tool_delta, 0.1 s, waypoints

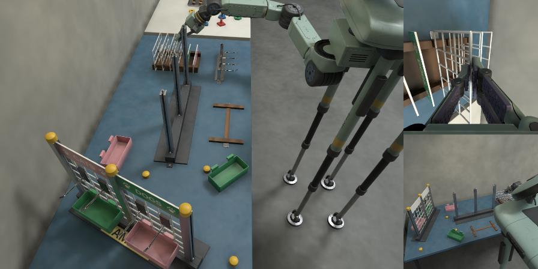R -117 747 1326, -70 71 8, -70 -71 8, 4. Base. Camera 931, 0 75 66, 100 0 0

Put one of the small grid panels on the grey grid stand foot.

R544531393500501501496 B500500500
